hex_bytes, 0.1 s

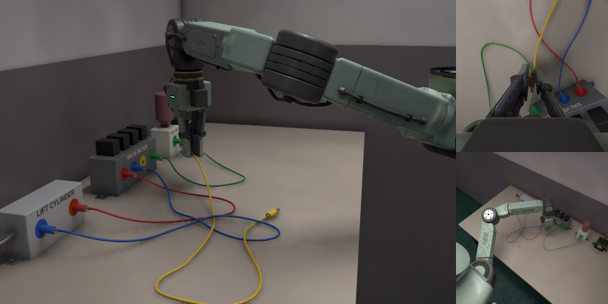R -83 289 1037, 1 100 -1, -77 1 -64, 12. Base. Camera 380, 0 28 96, 100 0 0

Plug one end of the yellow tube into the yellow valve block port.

75980E8557FA7FD659FFF800800800
